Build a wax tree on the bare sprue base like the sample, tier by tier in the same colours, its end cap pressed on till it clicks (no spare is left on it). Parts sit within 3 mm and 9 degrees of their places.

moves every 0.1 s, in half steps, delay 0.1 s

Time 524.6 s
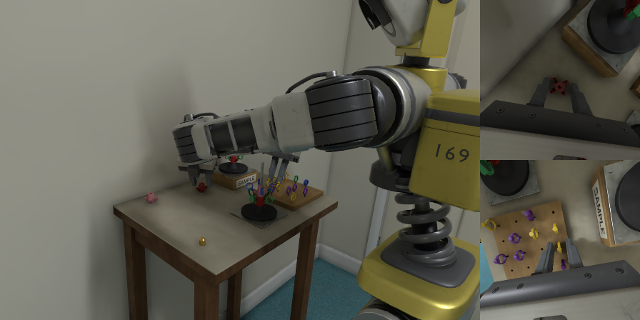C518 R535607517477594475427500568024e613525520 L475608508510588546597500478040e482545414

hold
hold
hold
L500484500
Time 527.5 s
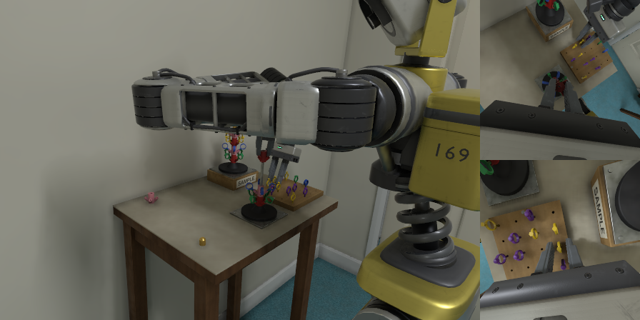C518 R535607517477594475427500568024e613525520 L520568472499588547600499504017e468524398

L499506499
L499508499
L500508500
hold
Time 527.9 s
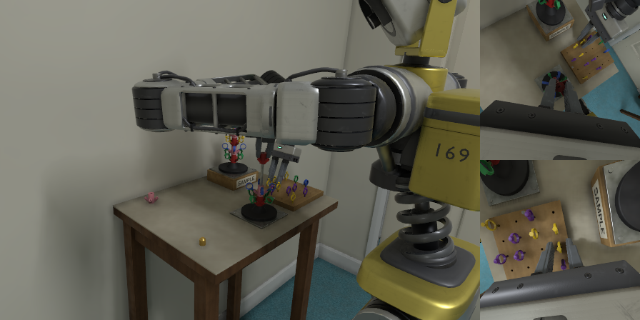C518 R535607517477594475427500568024e613525520 L520569472498588547600499505017e468525398

hold
hold
L500520500e501500501
L500540500e500516497
L500556500e503530497
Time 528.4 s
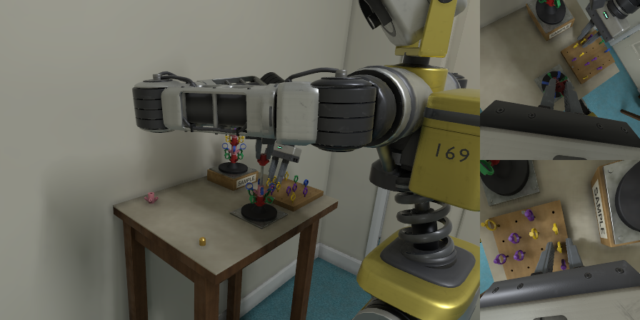C518 R535607517477594475427500568024e613525520 L520572472498588547600500505017e468526398

L500562500
L500552500
L501534499
L501516499
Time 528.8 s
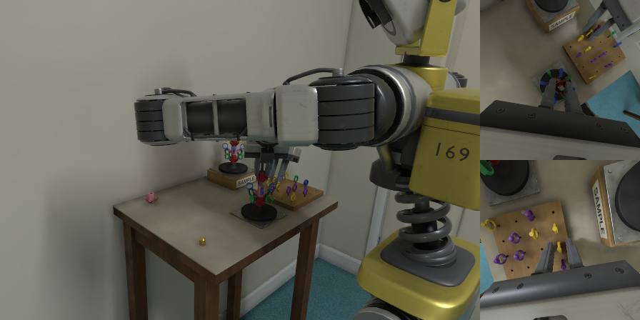C518 R535607517477594475427500568024e612525520 L520584472498588547600500505017e468532397

L500504500
hold
hold
R500500500500500500483 L500498500500502500519
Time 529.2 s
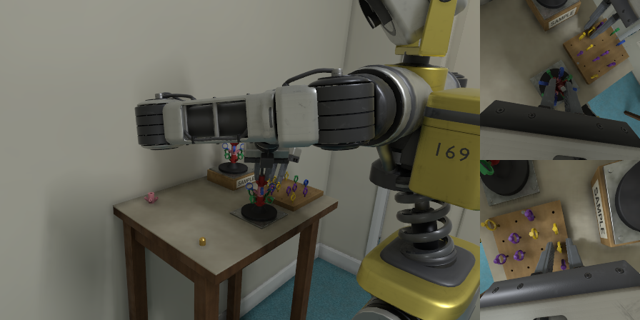C518 R535607517477594475427500568024e612525520 L520586472498588547600500505017e469534397

hold
hold
hold
R500494500 L500498497
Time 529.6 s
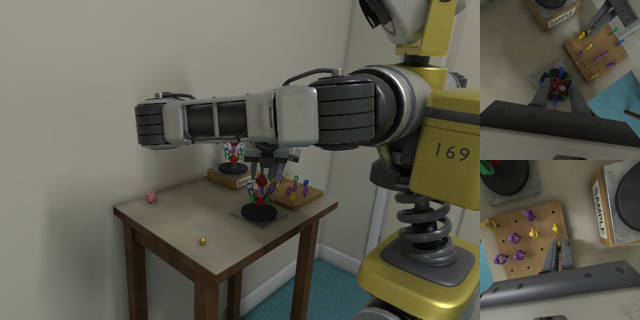C518 R535607517477594475427500568006e612525520 L520586472499588547600500504036e468533397

R500470500 L500480486
R500442500500504500500 L496460470499500501500
R500420494504520496500 L472452454499504501500
R500412489509542492500e518440499 L444456443497508500500
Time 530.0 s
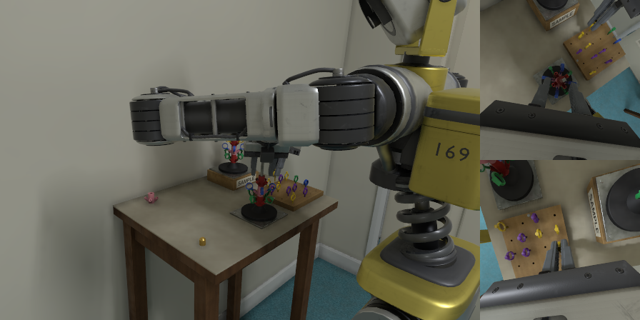C518 R535598517476594476429500571006e614522520 L519580468498588547600500503036e467531395

R496438482509562486500e503444497 L422472445494510500500
R498474477509576483500e485456496 L412488455494512500500
R500492475506586480500e466464494 L400498460494514500500
R500492472503594477500e456468492 L393498456494514500500
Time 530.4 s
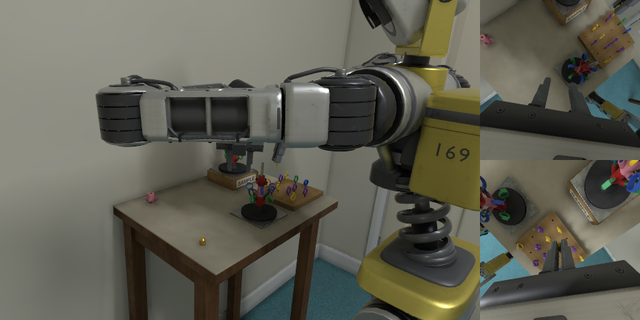C518 R535587512480598494471500596006e615511519 L501575457502590544600500495036e462525374

R502490467499596476500e448470489 L392498452493516501500
R503490466496596476500e446474488 L393498453493516501500
R502490465492596477500e452482488 L392498455494516503500
R502488462486596480500e462490490 L390496453494516503500
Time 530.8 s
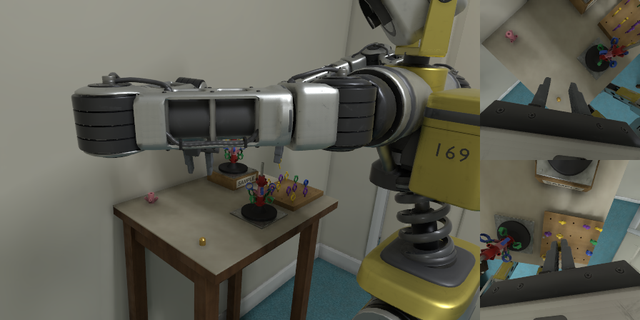C518 R535585505497600502542500591006e604504517 L477574447507592539599500484036e463523355

R501488460483596483500e476494493 L392498455494516503500
R498488458480596486500e487496496 L396498456494514503500
R495488457478596488500 L414498463494512503500
R492488457476596493500 L438498474496510501500
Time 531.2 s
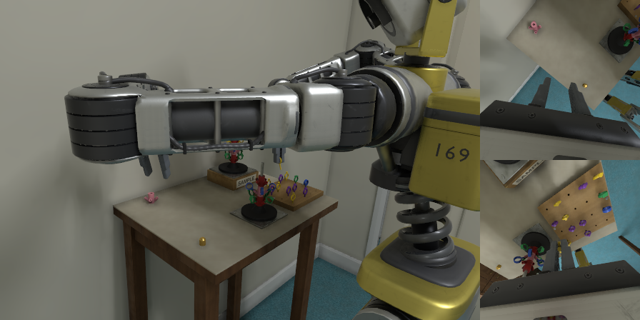C518 R535582496506599486592500540006e598503516 L454574437510593534596500473036e464522348

R494488459476596498500e528498506 L466498485
R491488459476596501500e540490506 L489500494
R486488460477596505500 L499500499
R484492460479592510500
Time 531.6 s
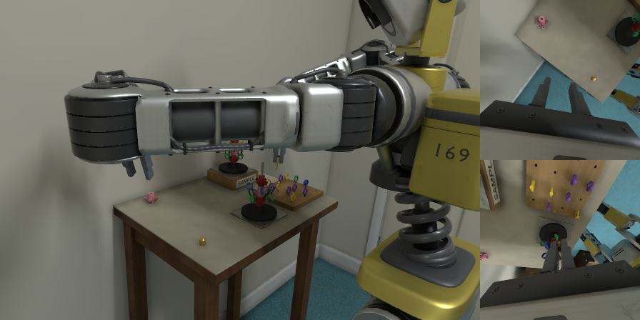C518 R532579487489595469595500468006e603502517 L447573434511594533595500470036e464522348

R479508462484566510500
R475526466491532506500
R481526477497510500500
R490510493500504500500
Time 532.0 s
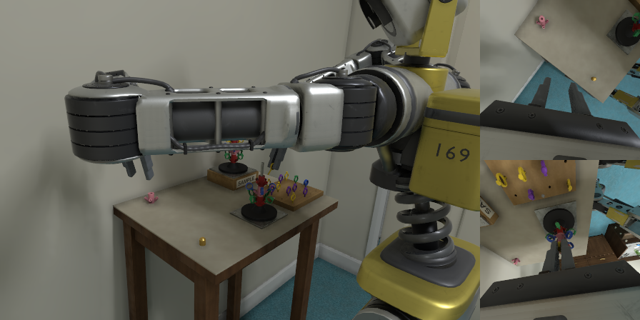C518 R528582479472591468574500433006e606502517 L447573434510594533595500470036e464522348

R499502499
hold
hold
R500502500
R500504497
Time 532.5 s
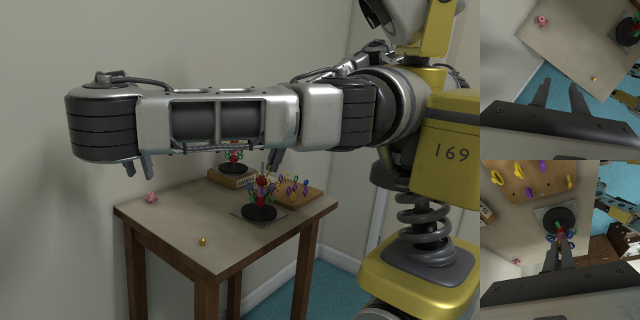C518 R527583479471591469574500432006e604502517 L447573434510594533595500470036e464522348

R497508494
R494510491
R493510493
R494508494500498500500
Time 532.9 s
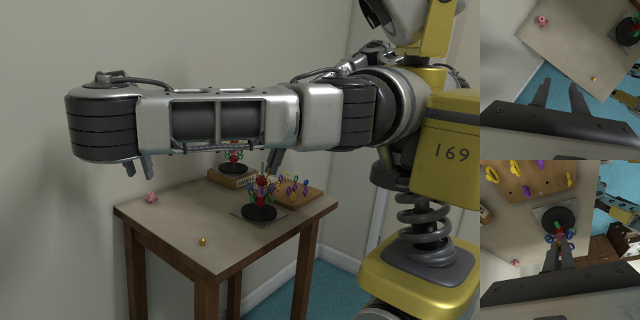C518 R526585477471591469574500432006e603502517 L447573434510594533595500470036e464522348

R497504497
R499502499
Re494494497
hold
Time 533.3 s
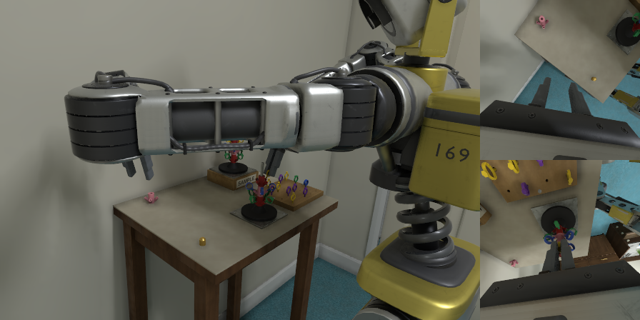C518 R526586477472591468574500433006e601503517 L447573434510594533595500470036e464522348

hold
hold
R500498500500500500517
hold
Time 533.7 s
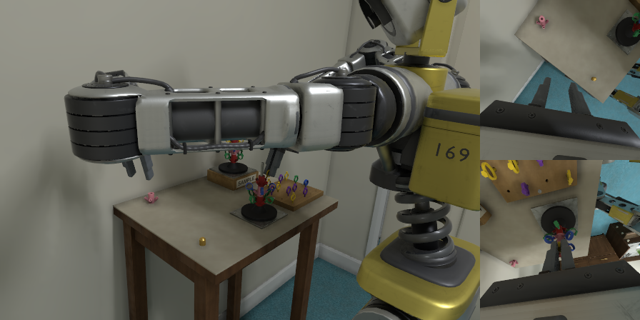C518 R526586477472591468574500433007e601502516 L447573434510594533595500470036e464522348

hold
hold
R501494501
R510470510
R517450520501492499500
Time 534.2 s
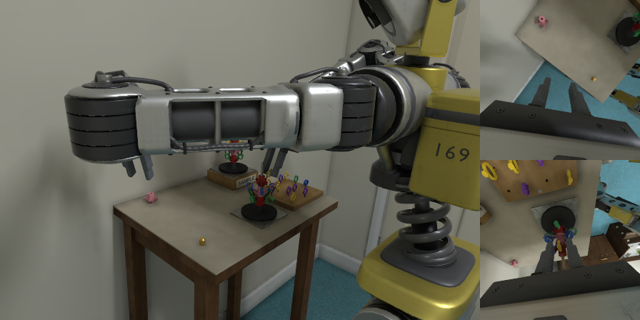C518 R526585477472591469574500433023e601502516 L447573434510594533595500470036e464522348

R519460531510458493500
R518480538519424490500
R514500537521408490500e460506494
R508514537523402495500e452506491
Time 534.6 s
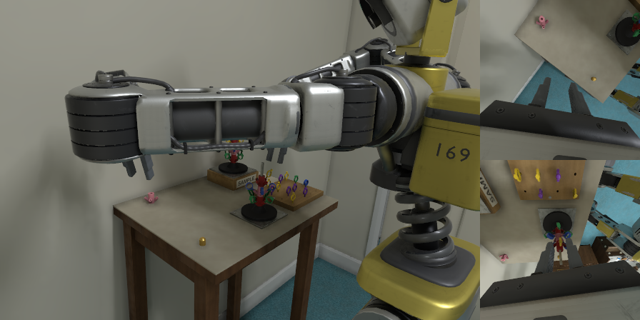C518 R530577483485594469591501458023e604501517 L447573434510594533595500470036e464522348

R506518538524400499500e458506491
R505518540525402503500e470504492
R502518540524402510500e485502496
R497518540521400513500e497504500
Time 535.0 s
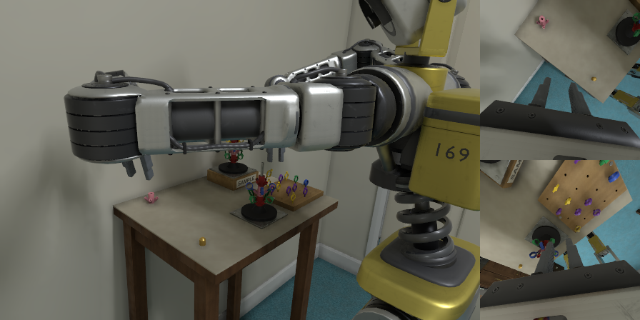C518 R532580491505598483595500531023e595502515 L447573434510594533595500470036e464522348

R495518538520400517500e510506504
R495516535517402520500e527510510
R494516534511402523500e539518515
R492516532505402523500e542522515
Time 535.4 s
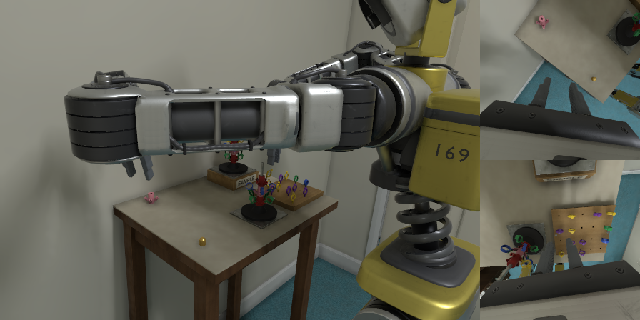C518 R531584500498600501548500588023e597504516 L447573434510594533595500470036e464522348

R494516528502402523500e548528515
R494514525498404524500e549534513
R495516524494408523500
R495516521491412520500e534562509
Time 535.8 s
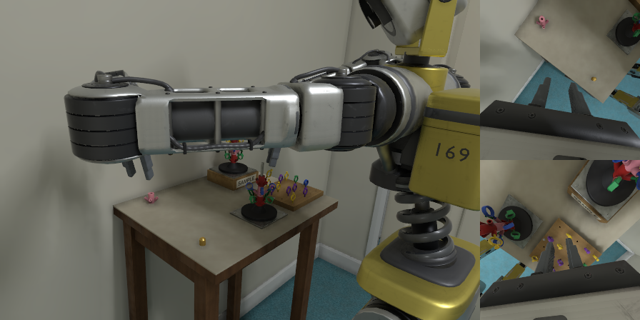C518 R529587506481598494476501597023e607510519 L447573434510594533595500470036e464522348

R498540516491428517500e518578505 Le500496500
R501574513493450510500
R501580507497472506500
R499564501
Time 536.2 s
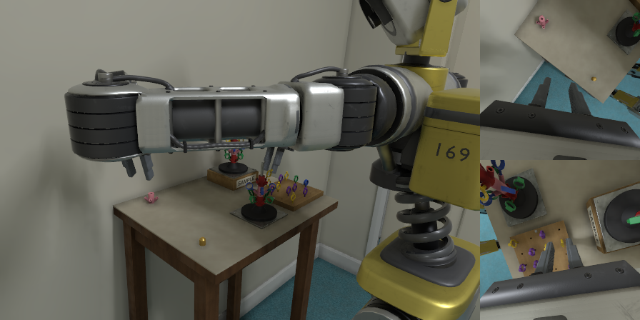C518 R529597510477594476430501571023e611525520 L447573434510594533595500470036e464522348

R499540499
R500516500500500500500
hold
hold
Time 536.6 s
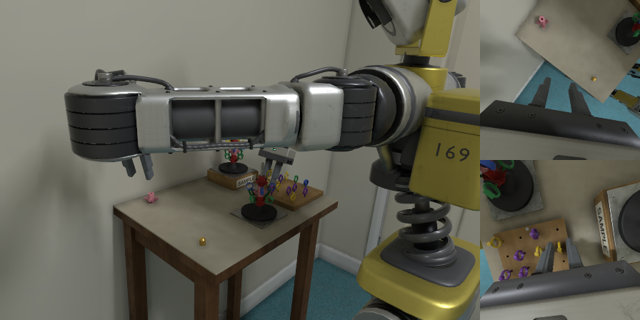C518 R529607510477594475426500568023e609530519 L447573434510594533595500470036e464522348

R500500500500500500484
R500500500
R500500500500500500497
hold
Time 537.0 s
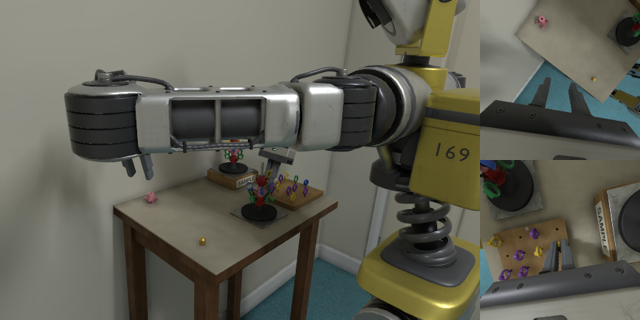C518 R529607511477594475426500568007e609530519 L447573434510594533595500470036e464522348

R500490500
R500464500
R497436497501506499500
R489414489509524492500e494446503 Le499500501
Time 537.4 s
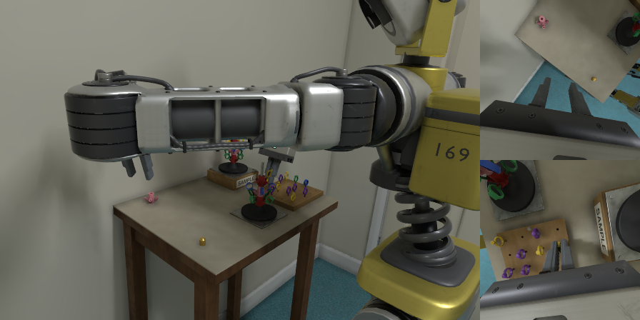C518 R529603510477594475426500568006e610529519 L447573434510594533595500470036e464522348

R479412478513542482500e470434498
R471442467516560473500e438444491
R467474460517574466500e407454479
R464482454515582461500e389464466
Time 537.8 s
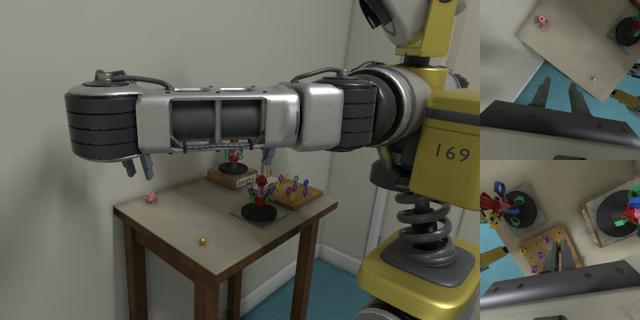C518 R525587506483598489450501586006e604517519 L447573434510594533595500470036e464522348

R464480449509588458500e381474452
R464480443502590456500e385488442
R463478439494590456500e395508438
R463480433485588459500e410524439
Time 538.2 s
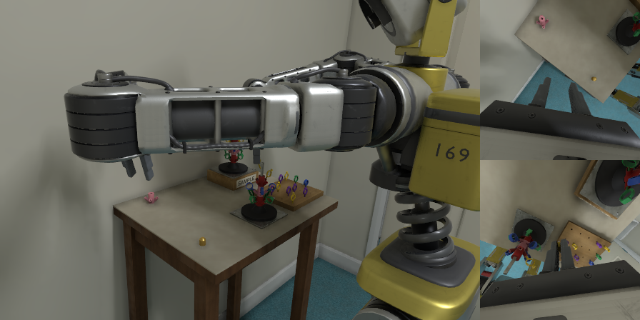C518 R517582495513599498513500599006e579511509 L447573434510594533595500470036e464522348

R466484430481584463500e434528447
R487504443488558476500
R512524461493526490500
R516522479
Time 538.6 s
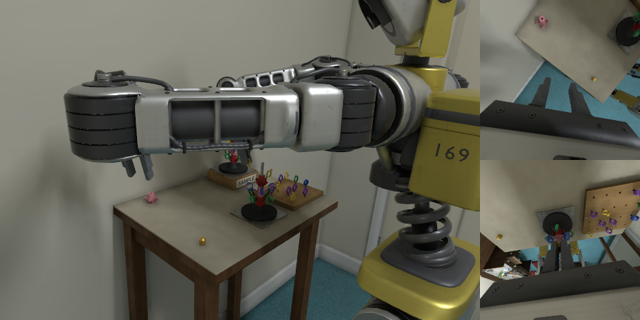C518 R510580481531591474565500576006e564516499 L447573434510594533595500470036e464522348

R506510494
R500502500500500500500
hold
hold
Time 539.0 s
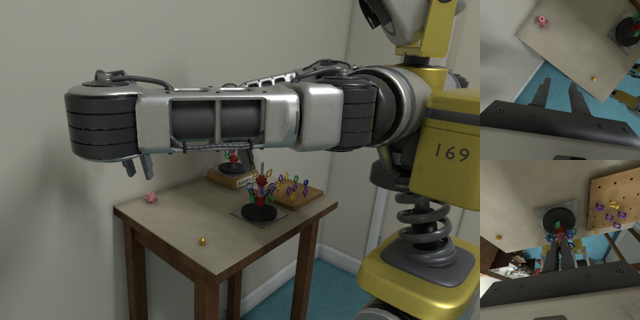C518 R513583478531591471568500574006e566517500 L447573434510594533595500470036e464522348

R503502500
R506506497
R507510496
R507510493
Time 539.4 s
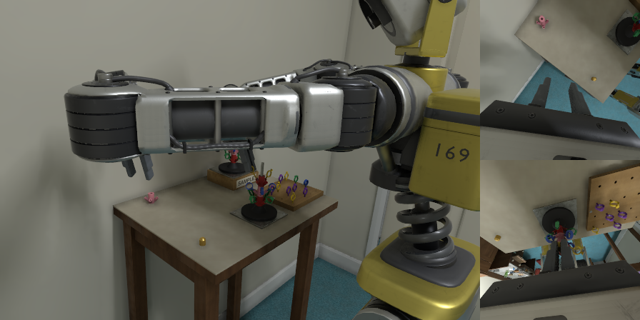C518 R513584478531591471568500574006e566518501 L447573434510594533595500470036e464522348

R507508493
R506508494
hold
hold
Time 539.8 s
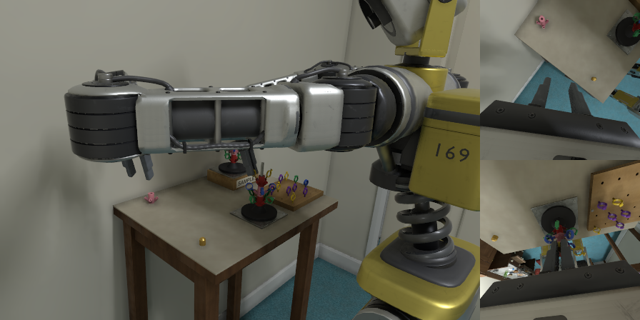C518 R515586476531591471568500574006e567518502 L447573434510594533595500470036e464522348

hold
hold
R500500500500500500518
hold
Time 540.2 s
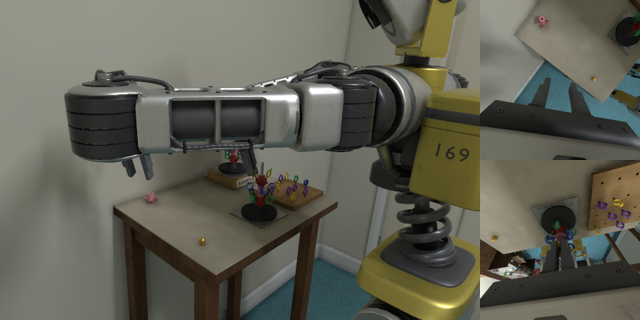C518 R515586476531591471568500574011e567518502 L447573434510594533595500470036e464522348

hold
hold
R499498501
R493478507
R488458514501496501500
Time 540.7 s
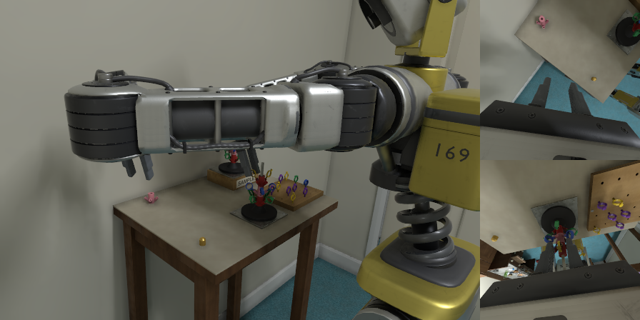C518 R514585477531590471568500574024e567518502 L447573434510594533595500470036e464522348

R500460531508474511500
R518476550515448521500e529460522
R533498557515430530500e557462539
R542520554514420537500e577478551
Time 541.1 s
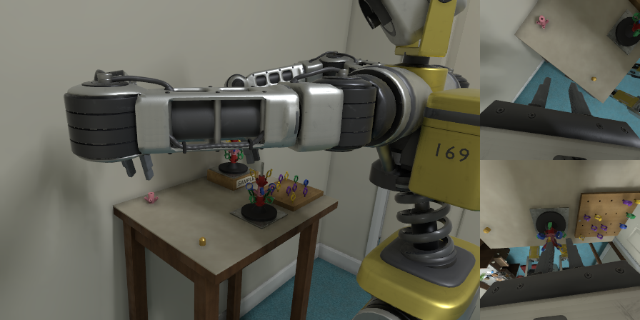C518 R516578485526596486545500589024e570512503 L447573434510594533595500470036e464522348

R543528550508418540500e595494555
R543528544501418541500e607506553
R543528542495418541500
R545528537488418539500
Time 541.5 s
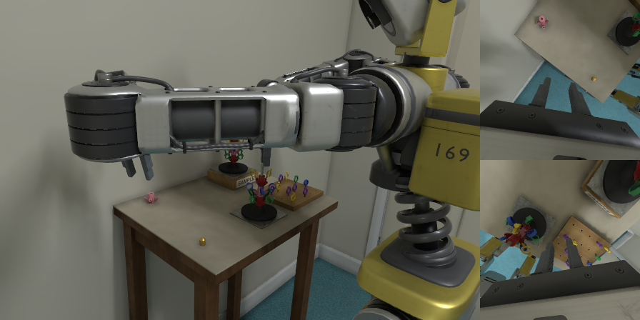C518 R526584495498600499484501599024e590510515 L447573434510594533595500470036e464522348

R543530533484422535500
R542534532480428531500
R532548522483444522500
R518570513491468511500e521540499
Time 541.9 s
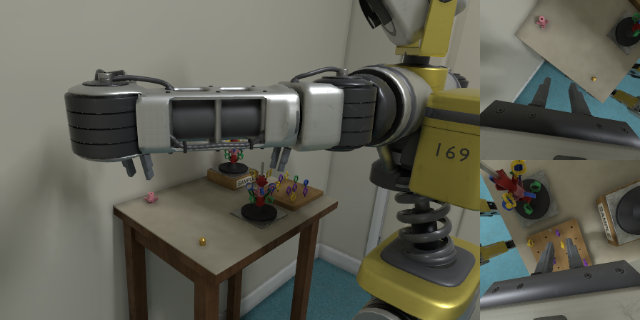C518 R535591503478595480434501575024e615519520 L447573434510594533595500470036e464522348

R507574504497486506500e496530499
R503562500
R500538500
R500514500
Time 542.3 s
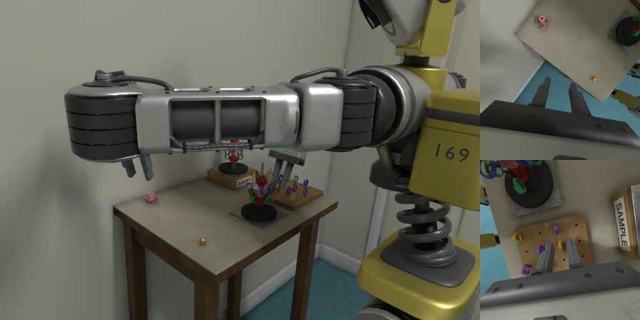C518 R537606504476594475427500568024e617527520 L447573434510594533595500470036e464522348

hold
hold
R500500500500500500483
hold
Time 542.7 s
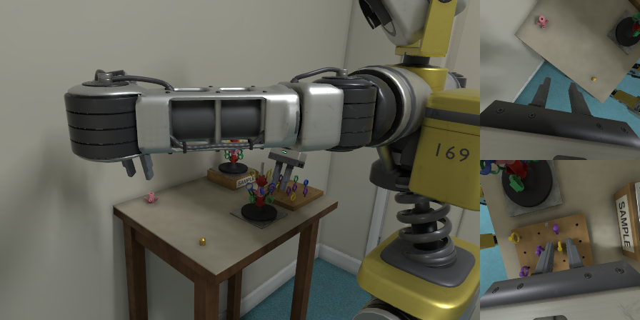C518 R537606504476594475427500568023e617528520 L447573434510594533595500470036e464522348

hold
hold
hold
R500484500
R500460500
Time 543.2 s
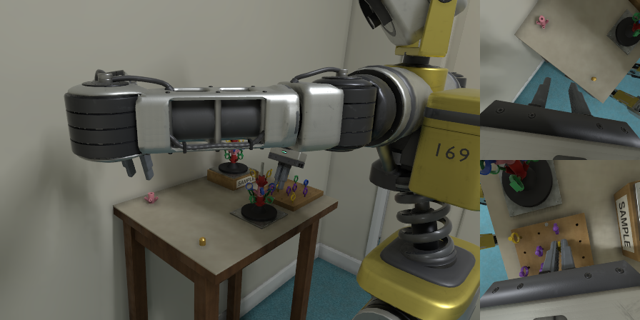C518 R537606504476594475427500568007e617528520 L447573434510594533595500470036e464522348

R496432496501500499500
R490408487503500494500
R472406468509500492500e466450499
R453424446513500487500e425446495
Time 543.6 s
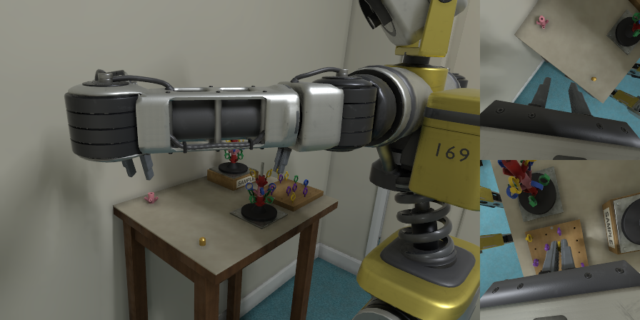C518 R535589502478595477427500568007e618522520 L447573434510594533595500470036e464522348

R442438431516500485500e400450486
R440444427517500483500e391450474
R439446426520500483500e383452460
R439450423521500482500e383452446
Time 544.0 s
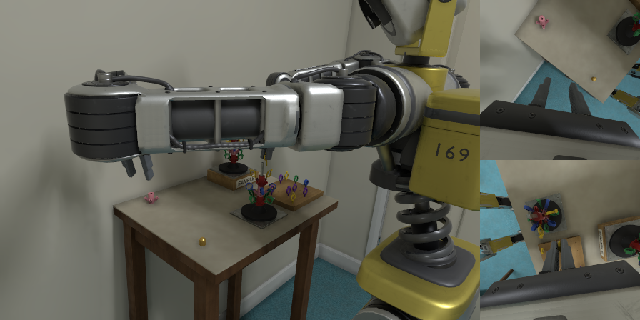C518 R522576487490599489427500568007e598510517 L447573434510594533595500470036e464522348

R445466420526498475500e372458423
R453490414534498467500e362468395
R470524418540500464500
R491554431544500462500
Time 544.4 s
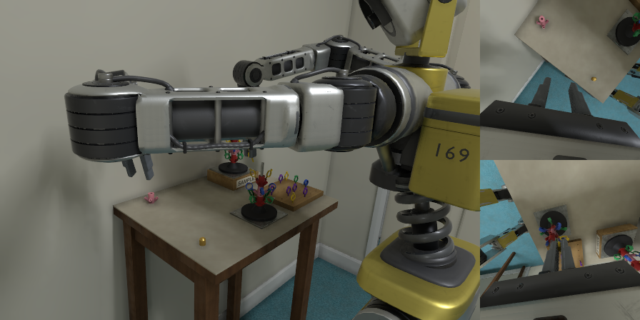C518 R511570469512599512426501568007e569501500 L447573434510594533595500470036e464522348

R509560461534498472500
R517548495517498486500
R517530512
R510514507
